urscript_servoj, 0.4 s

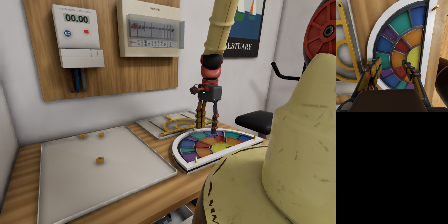R joints 50 19 38 90 0 33 61, 382 -417 75, 0 0 -100, -93 36 0, 65. Torso joints 292. Base. Camera 92 251 361, 57 -76 -30, -80 -60 0
servoj([0.8712, 0.3378, 0.6657, 1.5669, -0.0014, 0.5724, 1.0665])
rq_move(129)
set_torso([0.292])
set_base([0.000, 0.000, 0.0000])

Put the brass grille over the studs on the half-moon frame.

servoj([0.8010, 0.5732, 0.5440, 1.2814, 0.0001, 0.7425, 1.1259])
rq_move(60)
set_base([0.000, 0.000, 0.0001])
